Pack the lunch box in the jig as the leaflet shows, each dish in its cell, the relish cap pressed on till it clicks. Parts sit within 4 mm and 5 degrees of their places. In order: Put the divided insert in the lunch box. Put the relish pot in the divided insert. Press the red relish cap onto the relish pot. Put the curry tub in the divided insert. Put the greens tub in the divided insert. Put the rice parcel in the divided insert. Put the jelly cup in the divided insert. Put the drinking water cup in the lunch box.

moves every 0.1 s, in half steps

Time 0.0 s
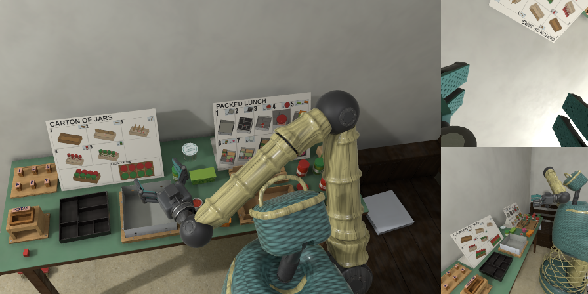C550 R460741427446507584417510445112e581688441

hold
B500500506
B500500520
R498500498 B500500537
B500500550
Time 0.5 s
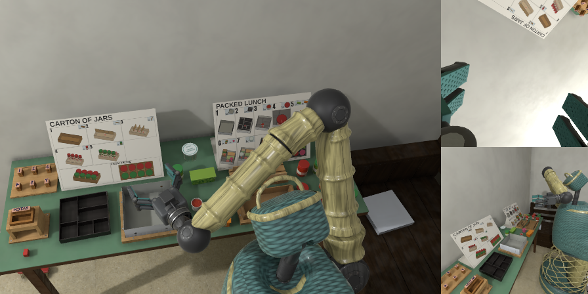C550 R454741419439507579422510439112e576688442

B500500559
R500500498 B500500560
B500500554
B500500542
B500500524
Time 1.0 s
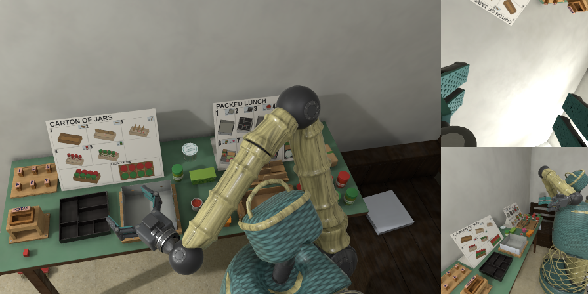C550 R442742398425507566435510425112e557688445

R502498502
R503498503
hold
hold
hold
hold
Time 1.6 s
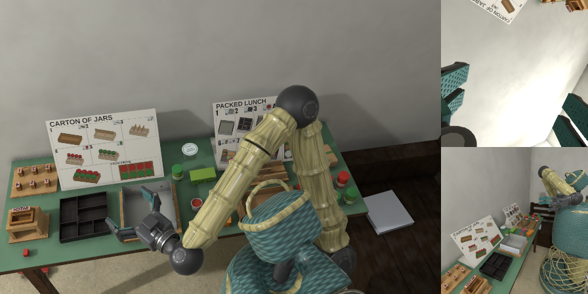C550 R442741398425507566435510425112e556688445

R490514510500496498500
R478532521497490495500
R467550534496484491500
R458562542495480489497
R451572546493478487500
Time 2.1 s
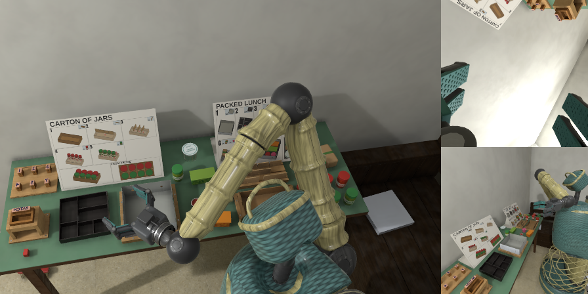C550 R435751405419513557444512418111e554695456

R448576551493476485497
R448578553493474485500
R450580552493474485500
R448578551493474485500
R448578551493474485497
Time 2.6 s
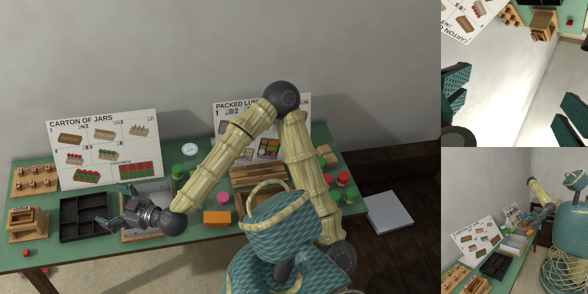C550 R421773419411528536466513407108e551713478

R448580551493474485500
R448578553493474485500e502564555
R448578553493474485500e502558547
R450578550493474485497e499554539
R450578552493476485500e494546530
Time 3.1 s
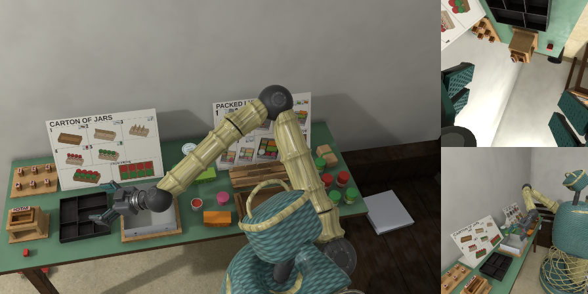C550 R406794433410542513491510401103e551730491

R450576552493476487500e487534517
R448576551493476487500
R450576550493476485500
R453570547493476485500
R460558542493480489497
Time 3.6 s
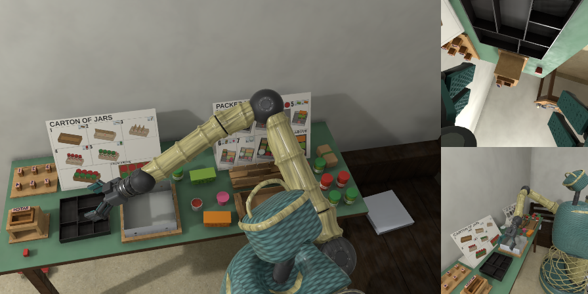C550 R392816447416554490514503401102e543732490

R472542531496486493500
R482530520499490494500
R492514508
R498504500
hold
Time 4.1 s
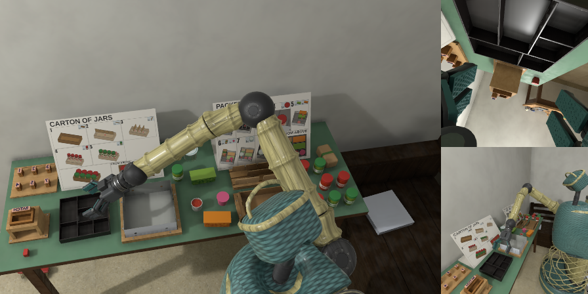C550 R388823451420557482522500403099e535727481

hold
hold
hold
hold
R487512495500500500478
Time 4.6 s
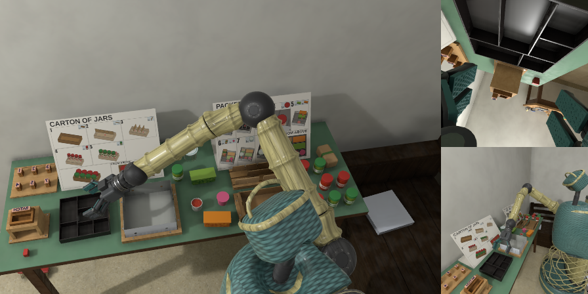C550 R388823451420557482522500402099e535727481

R471526490500500500460
R456542485500498500460
R451548482500498500460
R453544484500500500462
R456536487500500500500
